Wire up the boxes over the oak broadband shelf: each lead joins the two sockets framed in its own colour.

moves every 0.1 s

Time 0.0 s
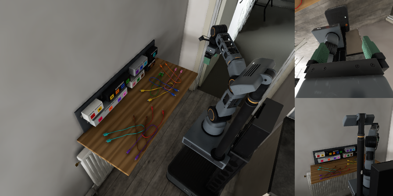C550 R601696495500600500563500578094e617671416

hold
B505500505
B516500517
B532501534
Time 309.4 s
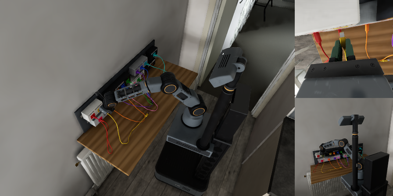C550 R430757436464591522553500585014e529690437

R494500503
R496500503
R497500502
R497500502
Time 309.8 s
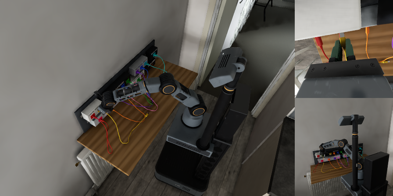C550 R428757437464591522553500585014e528691437

R496500503501501501500
R495500504
R494500504
R494500505
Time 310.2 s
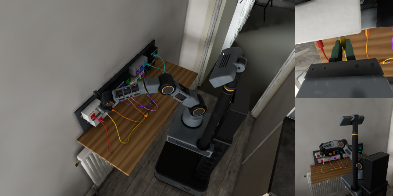C550 R426757438464590523554500584014e526693437

R493500505
R492500506501500502500
R491500507
R492500507
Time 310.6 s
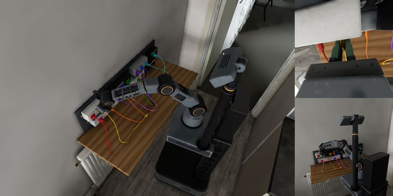C550 R425757439464590523554500584014e525694437

hold
R492500507
hold
R492500507
hold
R495500505
R497500503500500501500
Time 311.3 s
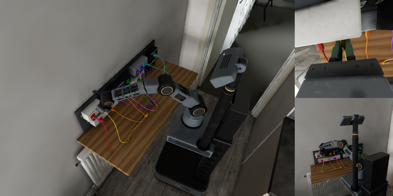C550 R425757439464591523554500584014e525694437

R499500501
R501500499500500500500
hold
R501500500
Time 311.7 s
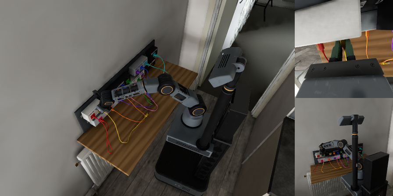C550 R425757439464591523554500584014e526693437

R501500499500500500500
hold
R501500499500500500510
hold
hold
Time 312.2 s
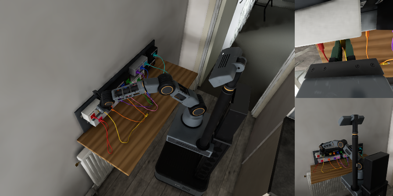C550 R425757439464590523554500584014e526693437

hold
hold
R501499500
R502499501500500500505
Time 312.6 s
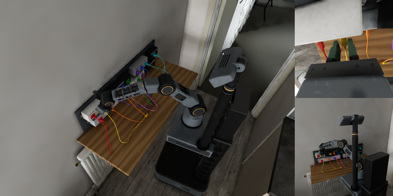C550 R426757438464590523554500584028e526693437

R506494498
R513488494500501500500
R521485494500506500500
R527485496500511500500
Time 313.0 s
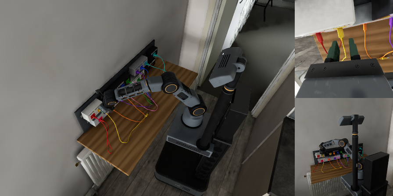C550 R432752436465590525558500581029e531689437

R529488501500515500500
R529491506500518499500
R529496509500519499500
R529500509500519500500
